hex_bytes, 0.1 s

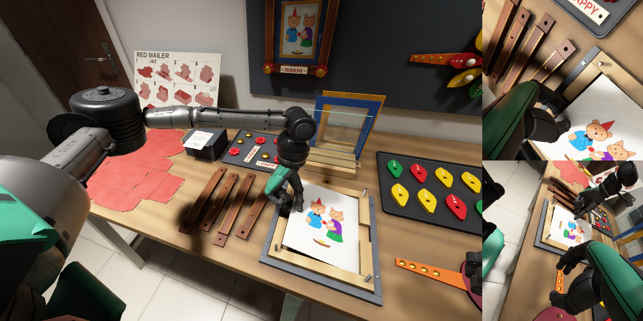R 344 361 86, 0 100 0, -77 0 64, 35, tips 15 22 124, 24 72 125, 7 72 125, -10 40 66, -21 39 60. L 105 440 301, 42 79 -45, 75 -58 -31, 1, tips 14 -41 124, 24 -57 126, 7 -57 127, -10 -43 56, -22 -42 51. Base. Head 30 35. Camera 481, -5 67 74, 100 7 0

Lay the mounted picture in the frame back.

800800800800800800A178008008008008008008008008008008008008008008008038038038137F67F0FFF800800800800800800800800800800800800800800800800800800800800
